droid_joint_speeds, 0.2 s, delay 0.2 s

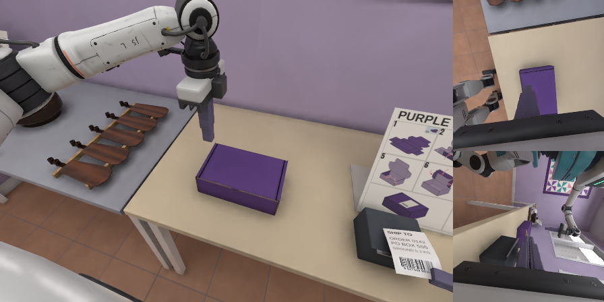R joints 43 74 -81 73 -5 80 -38, 388 -301 120, 11 98 -15, 1 14 99, 0. L joints 87 42 -76 95 -92 102 -36, 495 214 221, 3 0 -100, 100 3 3, 0. Torso joints 376. Base. Camera 145 29 567, 65 25 -71, 36 -93 0

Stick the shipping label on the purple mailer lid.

[0.18, -0.10, 0.11, 0.43, -0.12, -0.39, 0.33, 1.00, 0.00, -0.18, -0.03, -0.28, -0.06, -0.04, -0.10, 1.00, 0.000, 0.000, 0.000, 0.00]
